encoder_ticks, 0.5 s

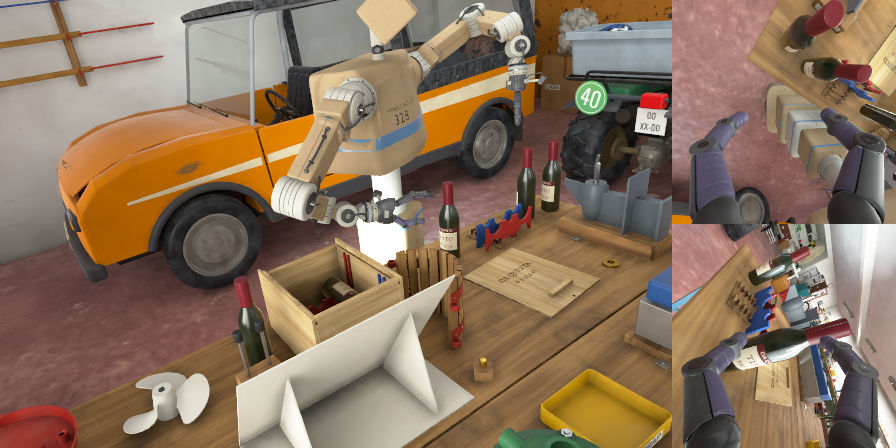R joints -8 62 -97 128 59 17 37, 191 -176 158, 77 62 -15, 37 -24 90, 86, tips 0 -52 146, 0 51 147. L joints 131 50 -123 113 -66 25 -110, 374 296 291, 6 -20 -98, 11 -97 21, 86, tips 0 52 146, 0 -51 147. Torso joints 552. Base. Camera 618 -1382 730, -47 78 -42, 88 46 -14
1952,2758,943,3499,2717,2245,2464,86,0,-52,146,0,51,147,3543,2613,644,3337,1293,2335,799,86,0,52,146,0,-51,147,552,0,0,2048

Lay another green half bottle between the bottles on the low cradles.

1848,2607,990,3396,2842,2262,2823,87,0,-51,146,0,52,147,3541,2612,644,3336,1293,2334,799,86,0,51,146,0,-52,146,552,0,0,2048
